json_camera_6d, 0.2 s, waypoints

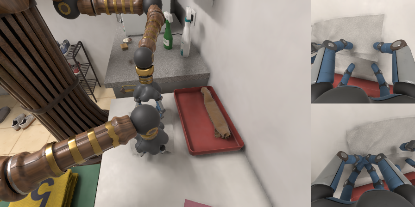R -14 178 629, 5 48 88, 67 -67 33, 6, tips 0 -14 174, 6 -2 171, 3 12 174, -8 2 172. L -28 51 727, 7 82 57, -76 -33 56, 90, tips 0 55 179, 55 0 179, 0 -55 179, -55 0 179. Base. Camera 1419, -5 -68 -74
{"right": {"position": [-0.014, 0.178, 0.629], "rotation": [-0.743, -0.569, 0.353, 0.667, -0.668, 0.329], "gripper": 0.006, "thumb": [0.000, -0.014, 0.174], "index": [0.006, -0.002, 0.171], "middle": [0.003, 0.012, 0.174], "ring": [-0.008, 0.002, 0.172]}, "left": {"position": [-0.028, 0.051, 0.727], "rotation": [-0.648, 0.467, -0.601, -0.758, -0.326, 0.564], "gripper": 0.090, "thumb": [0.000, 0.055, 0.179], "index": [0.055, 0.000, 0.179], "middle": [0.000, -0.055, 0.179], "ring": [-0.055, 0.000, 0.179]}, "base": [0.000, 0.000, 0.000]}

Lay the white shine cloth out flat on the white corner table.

{"right": {"position": [-0.014, 0.179, 0.631], "rotation": [-0.743, -0.569, 0.352, 0.668, -0.667, 0.330], "gripper": 0.000, "thumb": [0.000, -0.004, 0.168], "index": [-0.007, 0.000, 0.163], "middle": [0.000, -0.007, 0.162], "ring": [0.007, 0.000, 0.162]}, "left": {"position": [-0.028, 0.054, 0.729], "rotation": [-0.648, 0.467, -0.601, -0.758, -0.326, 0.565], "gripper": 0.091, "thumb": [0.000, 0.055, 0.179], "index": [0.055, 0.000, 0.179], "middle": [0.000, -0.055, 0.178], "ring": [-0.055, 0.000, 0.178]}, "base": [0.000, 0.000, 0.000]}
